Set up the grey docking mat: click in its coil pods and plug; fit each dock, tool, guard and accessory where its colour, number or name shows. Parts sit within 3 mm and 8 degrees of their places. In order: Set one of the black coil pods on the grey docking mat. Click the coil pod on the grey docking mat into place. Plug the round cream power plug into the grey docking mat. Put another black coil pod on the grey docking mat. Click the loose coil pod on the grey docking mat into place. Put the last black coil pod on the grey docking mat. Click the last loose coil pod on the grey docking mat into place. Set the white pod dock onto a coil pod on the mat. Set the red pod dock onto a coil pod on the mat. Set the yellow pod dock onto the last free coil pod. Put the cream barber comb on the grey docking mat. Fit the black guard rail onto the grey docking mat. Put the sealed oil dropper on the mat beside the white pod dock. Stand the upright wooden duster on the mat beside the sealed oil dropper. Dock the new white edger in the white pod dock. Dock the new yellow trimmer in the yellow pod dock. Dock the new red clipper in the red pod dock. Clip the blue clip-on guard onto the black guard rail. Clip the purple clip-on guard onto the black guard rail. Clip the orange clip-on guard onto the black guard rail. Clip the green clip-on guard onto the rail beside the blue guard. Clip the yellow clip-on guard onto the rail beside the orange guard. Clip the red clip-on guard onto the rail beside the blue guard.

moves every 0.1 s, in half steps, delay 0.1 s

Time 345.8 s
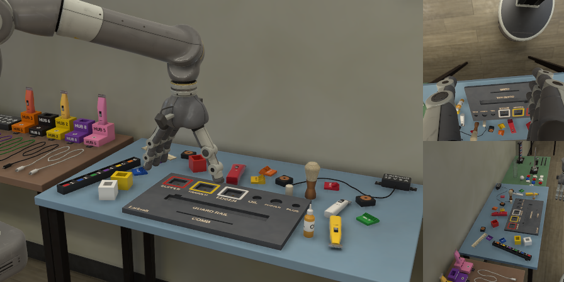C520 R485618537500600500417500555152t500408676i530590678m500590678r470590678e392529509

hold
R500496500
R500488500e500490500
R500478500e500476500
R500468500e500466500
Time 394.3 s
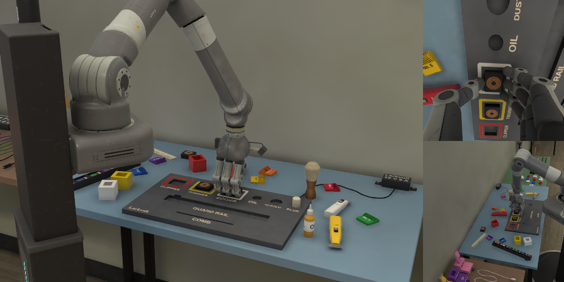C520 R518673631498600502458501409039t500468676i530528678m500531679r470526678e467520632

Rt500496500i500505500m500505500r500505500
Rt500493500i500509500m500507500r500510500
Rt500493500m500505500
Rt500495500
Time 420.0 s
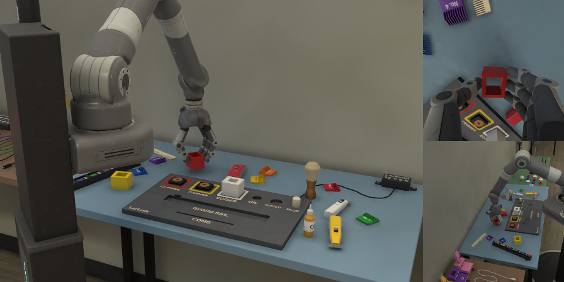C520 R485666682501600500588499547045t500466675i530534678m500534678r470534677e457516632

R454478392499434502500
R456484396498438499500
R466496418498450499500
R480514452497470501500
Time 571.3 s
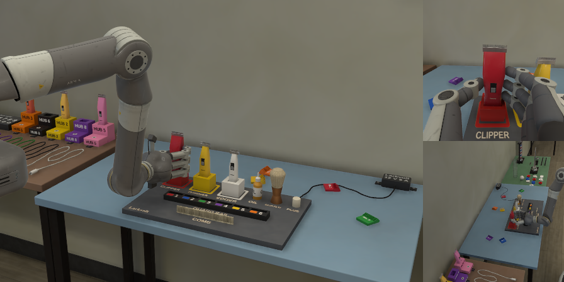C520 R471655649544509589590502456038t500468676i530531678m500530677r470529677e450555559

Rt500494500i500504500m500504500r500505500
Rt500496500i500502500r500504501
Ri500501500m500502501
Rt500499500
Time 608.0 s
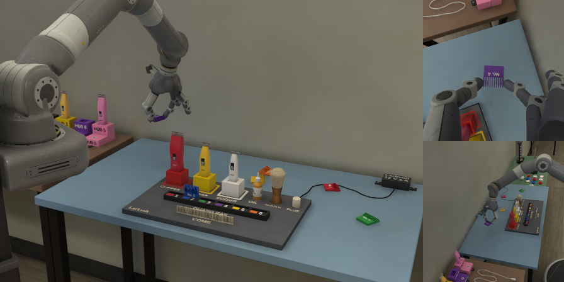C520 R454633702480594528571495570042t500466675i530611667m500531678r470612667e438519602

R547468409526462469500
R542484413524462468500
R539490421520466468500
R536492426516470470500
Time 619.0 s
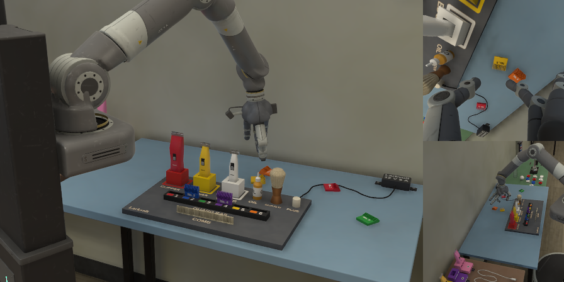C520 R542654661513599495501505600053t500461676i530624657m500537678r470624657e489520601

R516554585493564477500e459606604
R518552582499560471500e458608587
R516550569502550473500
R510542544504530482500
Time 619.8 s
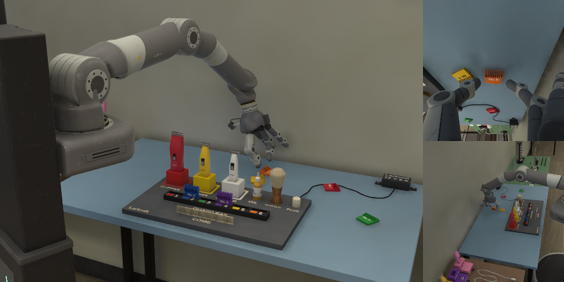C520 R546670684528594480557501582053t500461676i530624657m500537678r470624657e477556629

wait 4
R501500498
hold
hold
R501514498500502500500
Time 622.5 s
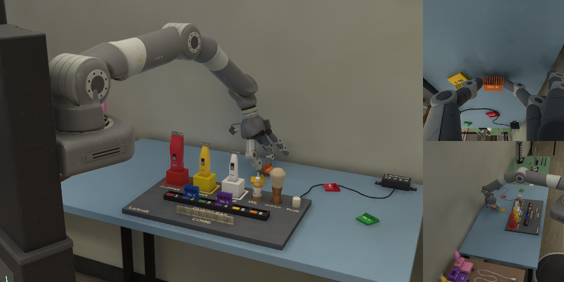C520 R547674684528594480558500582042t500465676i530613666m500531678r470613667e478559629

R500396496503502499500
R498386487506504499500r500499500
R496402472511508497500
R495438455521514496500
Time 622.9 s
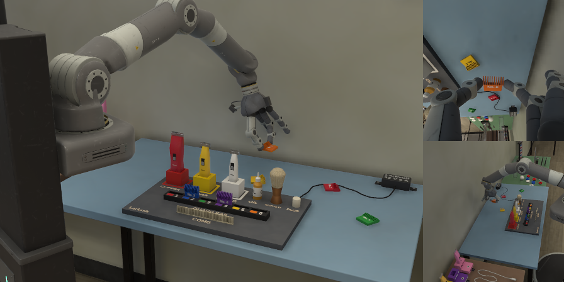C520 R547651682529594484559496581042t500465675i530611668m500531678r470611667e476540626

R492464444526518495500
R492470441528518493500
R489476434531520496500
R486484423537524497500
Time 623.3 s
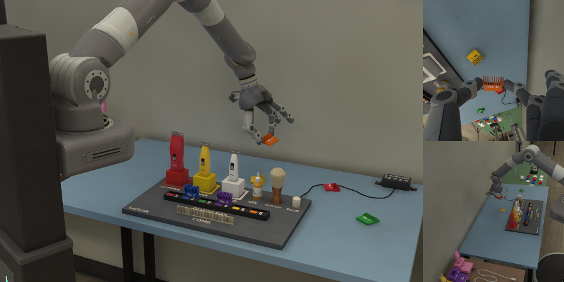C520 R545642670532595499568477569042t500465675i530611668m500531678r470611667e473517614

R489488415542526497500
R487488410545526499500e505436412
R484490403548528502500
R484490403549526504500
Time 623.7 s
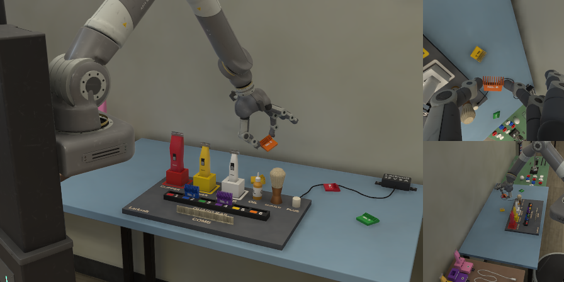C520 R542639651536590523579457543042t500465675i530611668m500531678r470611667e471500598

R486490412543524506500e532472398
R490492421541520506500e528482412
R488494427542518507500e527492425
R489492423543518510500e529498431
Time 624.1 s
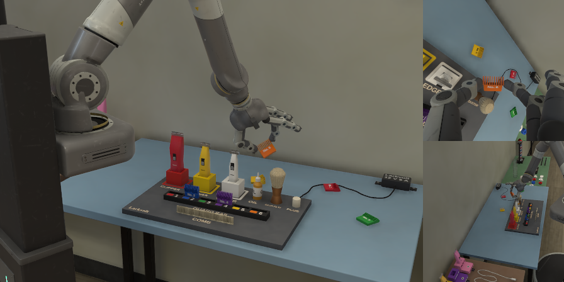C520 R540636633540580545586451512042t500465675i530611668m500531678r470611667e476493577

R488492417544518513500e533506431
R487494414547518512500e542516425
R487496414547516515500e546526425
R489494415547514515500e550534418
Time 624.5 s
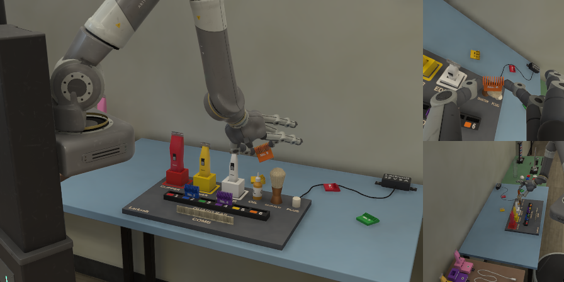C520 R537634615541564564590460483042t500465675i530611668m500531678r470611667e482494562

R489498415546514517500e553546403
R489510411550512519500e561566385
R488520408551510520500
R492540429538506514500
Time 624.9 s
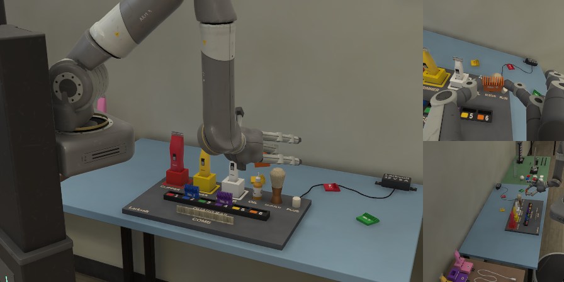C520 R534634596542544580591482462042t500465675i530611668m500531678r470611667e493503541

R497562463519502507500
R501574491508500502500
R500572500
R499570497
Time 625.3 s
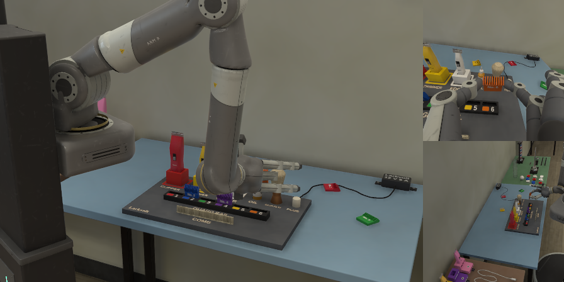C520 R533647589541534585591493459042t500465675i530611668m500531678r470611667e504522525

R501568498e530568497
R502560501e525560501
R500546500e517546499
R499528497e508526498
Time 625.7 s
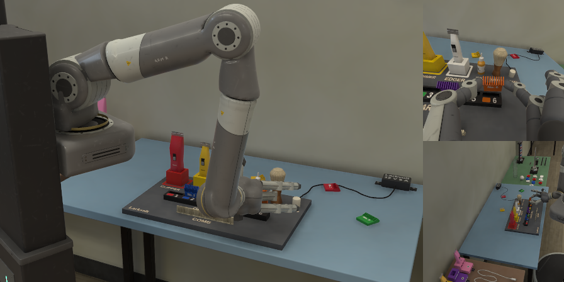C520 R533660589541534585591493459042t500465675i530611668m500531678r470611667e511537524

Re502510501
hold
R499500502
hold
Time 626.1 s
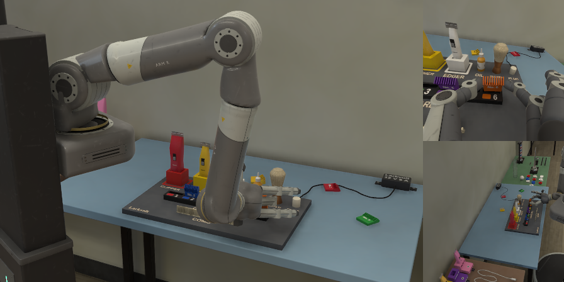C520 R533663589541534585591493459042t500465675i530611668m500531678r470611667e512541523

R499504502502502501500
R499508502
R499510502503502499500
R497510501
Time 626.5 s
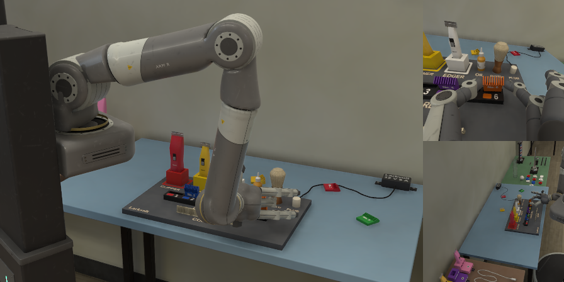C520 R533664589542533584590493458042t500465675i530611668m500531678r470611667e512542523

R497508501
R499506502
R500508500
R500512500
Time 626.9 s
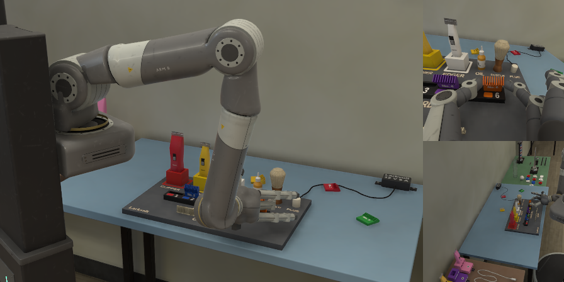C520 R533666589542533584590493457042t500465675i530611668m500531678r470611667e513545522

R500510500
hold
hold
hold
hold
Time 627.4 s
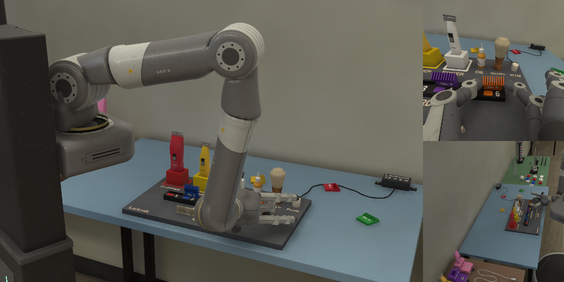C520 R533668589542533584590494457042t500466675i530611668m500531678r470611667e513547522

hold
hold
Rt500502500m500497499
Rt500501500m500499500
Rt500499500m500501500
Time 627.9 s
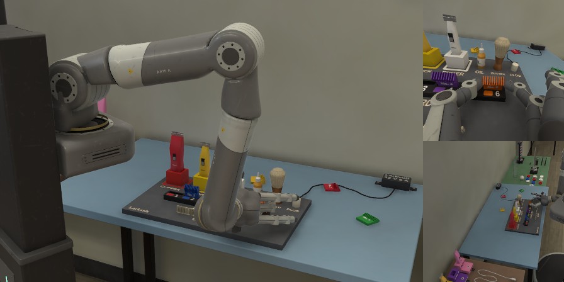C520 R533668589542533584590494457043t500465676i530611668m500531678r470611667e513547522

Rt500498500m500502500
Rt500496500m500503500
Rt500496500m500504500
Ri500503498r500503498
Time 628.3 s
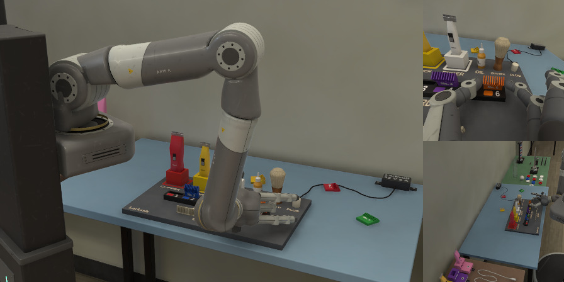C520 R533668589542533584590494457048t500463676i530611668m500534678r470611667e513547522

Ri500508494m500503500r500508495
R498496499i500510492r500510493
R498486499i500509493r500508493
R500470500i500507495r500506495
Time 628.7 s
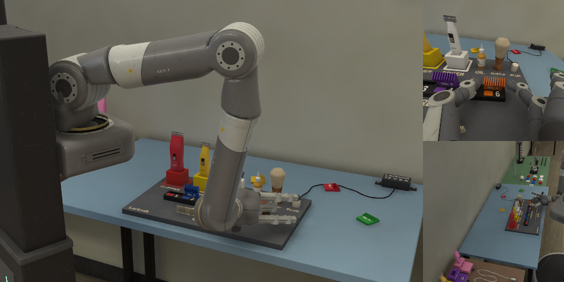C520 R532667589542533584590494457053t500461676i530619662m500537678r470619662e513547522

R501444503
R499422502i500502498e475418513
R500414500r500500499
R500420500500500500500i500503497
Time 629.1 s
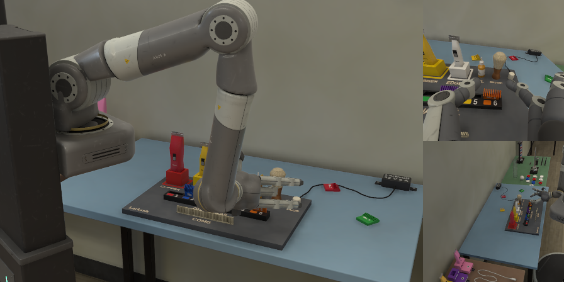C520 R532653589543533584590493457053t500461676i530622659m500537678r470624657e510534523

R500442500r500501498
R500466500r500505496
R502486501r500505496
hold
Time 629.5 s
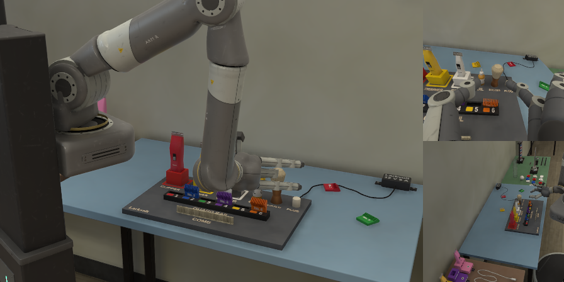C520 R532642589543533584590493457053t500461676i530622659m500537678r470621660e503521525

hold
hold
B504500500
B516500500
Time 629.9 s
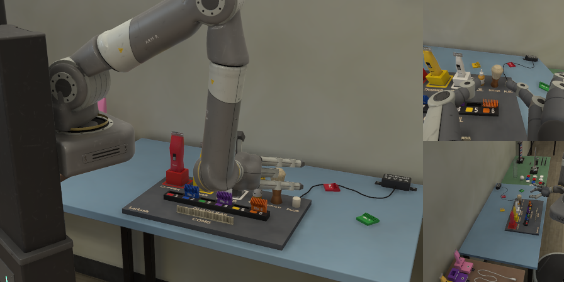C520 R533642589543533584590494457053t500461676i530622659m500537678r470625657e503520525

B530500500
B543500499
B551500499
B555500500
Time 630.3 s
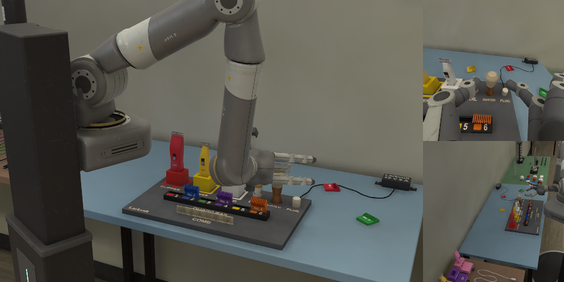C520 R544642599543533584590494457053t500461676i530622659m500537678r470625657e512521532

B555500500
B551500500
B541500500
R497498498 B529500500
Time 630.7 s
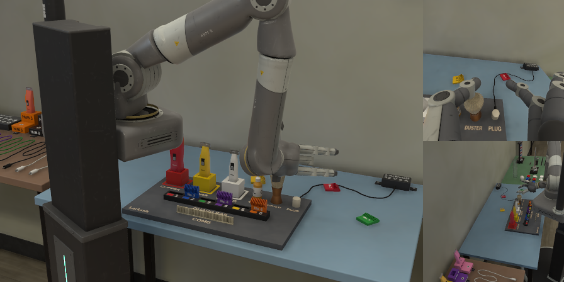C520 R562642614542533584590494457053t500461676i530622659m500537678r470625657e531521548

B514500500
hold
hold
R502492497497502501500 B500500500
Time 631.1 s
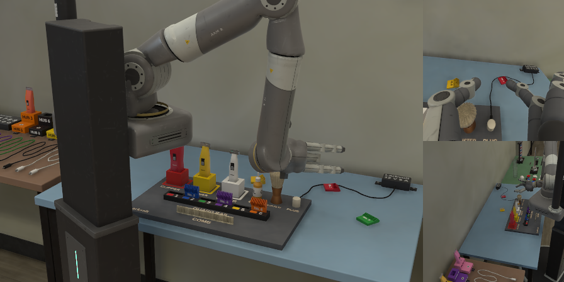C520 R566642617543533584590494457053t500461676i530622659m500537678r470625657e537520553

R513488498491504504500
R525496494477510507500
R536508484465518511500
R545518481459524513500
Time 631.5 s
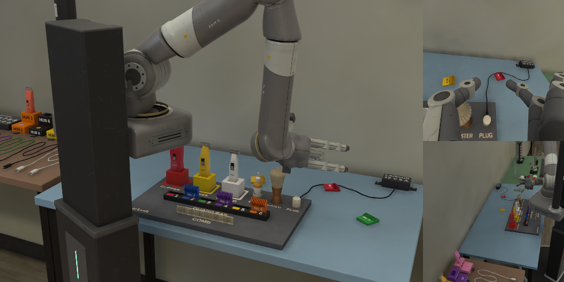C520 R570641616546544577588491453053t500461676i530622659m500537678r470625657e534514558

R551526482455528512500
R554530481453530511500
R555530480452530513500
R559532477455530519500
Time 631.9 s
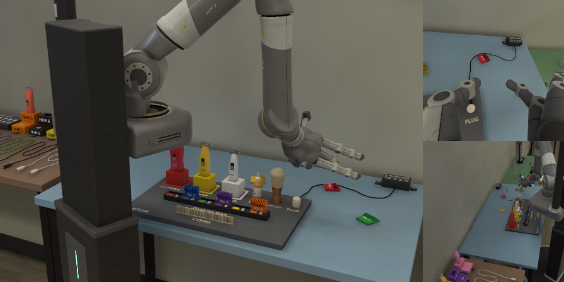C520 R582648611554570547578481440053t500461676i530622659m500537678r470625657e527503575

R560532478458530526500
R556528481466524528500e497510569
R550526484472520530500e514518527
R549524481475518529500
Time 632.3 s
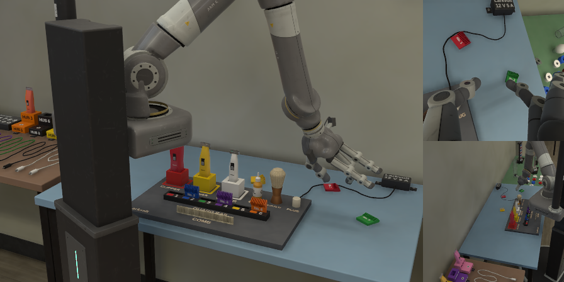C520 R594655606544588516569478431053t500461676i530622659m500537678r470625657e525502592

R548522480481516531500
R544522482485516533500e543546461
R539520482486514534500e543554487
R536520487488514535500e542562507
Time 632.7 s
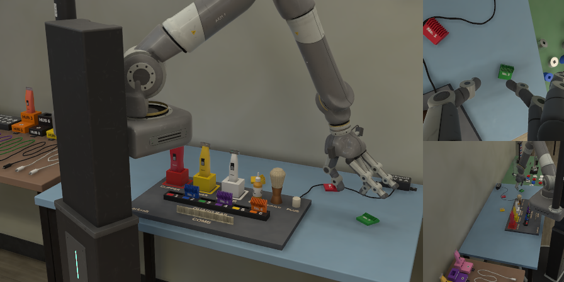C520 R604660601522598499565485426053t500461676i530622659m500537678r470625657e533510585

R537522485488514535500e543574522
R537522485488512535500e545586530
R535520489490512531500
R530518490490512527500
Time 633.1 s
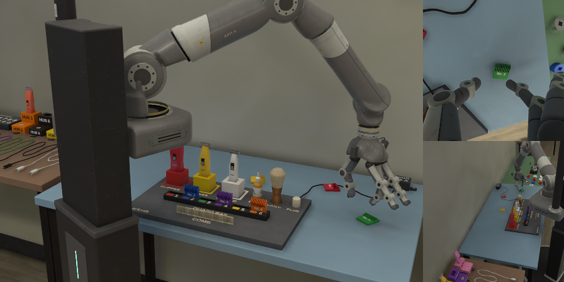C520 R612665598495599490560495420053t500461676i530622659m500537678r470625657e543527588

R526518488490510524500
R527516491489508521500
R521518492491506518500
R515520495494506513500
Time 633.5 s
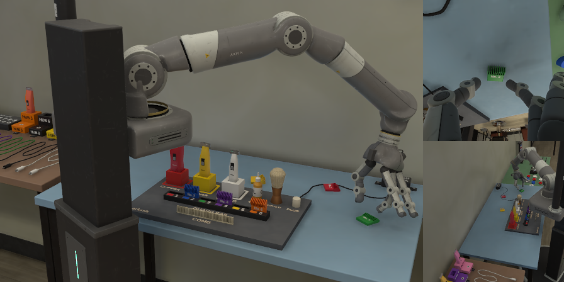C520 R617669596476596484555499416053t500461676i530622659m500537678r470625657e550548592

R508512495496504507500
R503504499
hold
hold
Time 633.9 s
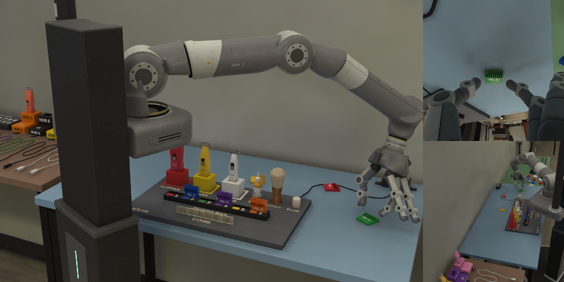C520 R618671595471594482553500415053t500461676i530622659m500537678r470625657e552560593

R501512498
R501522498
R500528500
R502524501
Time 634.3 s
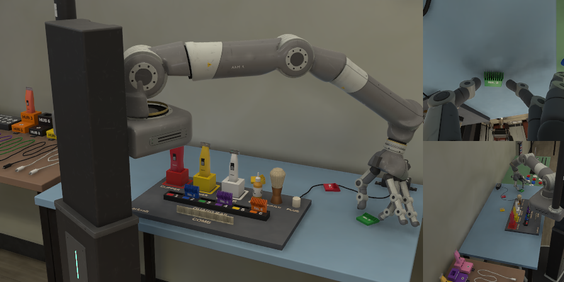C520 R619674595471594482553500415053t500461676i530622659m500537678r470625657e552562593

hold
R500502500
hold
hold
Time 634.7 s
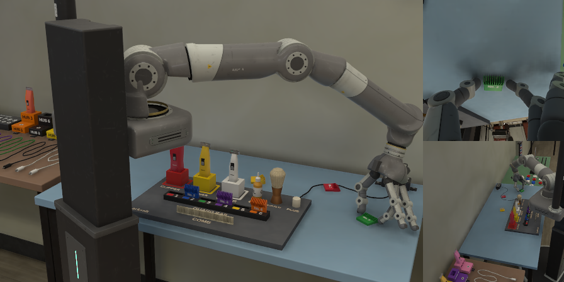C520 R618677595471594482553500415053t500461676i530622659m500537678r470625657e553565594

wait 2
Rt500508500i500503497m500492500
Rt500501500i500502498m500498500
Rt500503500i500499500m500496499r500497503
Rt500504500i500503497m500495500r500500499
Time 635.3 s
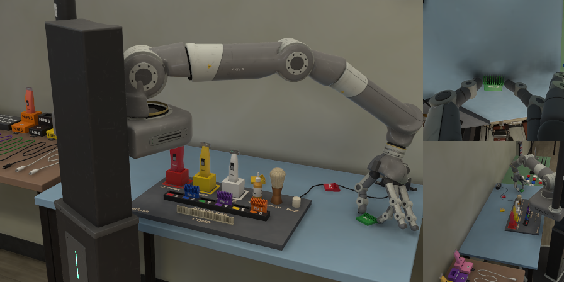C520 R618677595471594482553500415046t500464676i530622660m500533678r470625657e553565594

Rm500496500r500500499
Rt500501500m500501500
Rt500502499i500504497m500497499r500499501
Ri500500499m500496499r500498502
